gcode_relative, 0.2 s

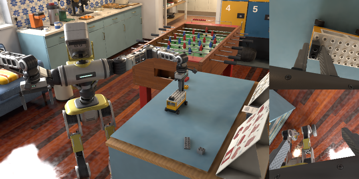R 377 -273 1142, 0 0 -100, 0 -100 0, 110. L 180 598 945, 1 0 -100, 60 -80 0, 22. Base. Camera 1565 -187 1743, -85 28 -45, 34 94 -5

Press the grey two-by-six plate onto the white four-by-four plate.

T2 G91 G1 X0.5 Y0.0 Z7.5 A0.0 B0.0 C0.0 S29.5
